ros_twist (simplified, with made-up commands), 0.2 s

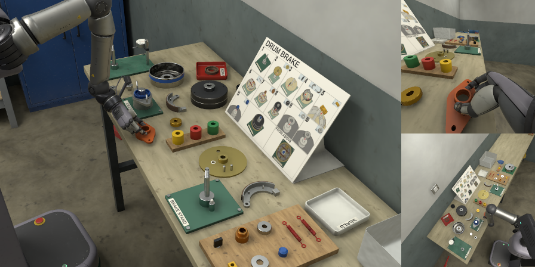R 399 -295 26, 64 -28 -72, -41 -91 0, 20, tips 13 17 104, 13 61 105, 5 37 55, -8 34 49. Base. Camera -152 -1407 898, 47 66 -59, 82 -58 0

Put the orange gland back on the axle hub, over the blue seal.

twist: {linear: {x: 0.000, y: 0.000, z: 0.000}, angular: {x: 0.00, y: 0.00, z: 0.00}}
gripper: {position: 0.005}
thumb: {thumb_x: -0.001, thumb_y: 0.020, thumb_z: -0.010}
index: {index_x: 0.003, index_y: -0.022, index_z: -0.006}
middle: {middle_x: 0.000, middle_y: 0.005, middle_z: -0.008}
ring: {ring_x: 0.000, ring_y: 0.000, ring_z: 0.000}
cmd_vel: {linear: {x: 0.000, y: 0.000}, angular: {z: 0.00}}
